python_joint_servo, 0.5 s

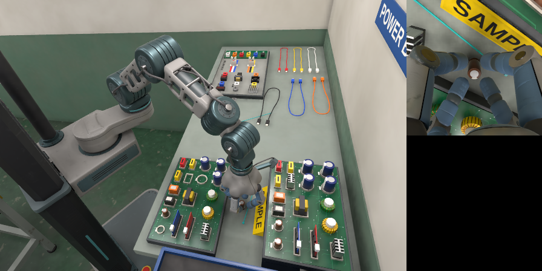R joints 14 74 48 79 0 53 74, 235 -511 837, 0 0 -100, -95 -31 0, 29, tips 0 -24 158, 24 0 158, 0 24 158, -23 0 158. Torso joints 581. Base. Camera -103 -795 1531, 46 57 -68, 70 -70 -12
arm.servo_j([0.253, 1.289, 0.837, 1.375, -0.001, 0.932, 1.289])
arm.gripper.move(0.029)
arm.move_thumb(0.000, -0.024, 0.158)
arm.move_index(0.024, 0.000, 0.158)
arm.move_middle(0.000, 0.024, 0.158)
arm.move_ring(-0.023, 0.000, 0.158)
torso.move(0.581)
base.move(0.000, 0.000, 0.000)

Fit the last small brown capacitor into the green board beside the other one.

arm.servo_j([0.252, 1.288, 0.851, 1.378, -0.001, 0.914, 1.289])
arm.gripper.move(0.021)
arm.move_thumb(0.000, -0.018, 0.158)
arm.move_index(0.018, 0.000, 0.158)
arm.move_middle(0.000, 0.018, 0.158)
arm.move_ring(-0.017, 0.000, 0.158)
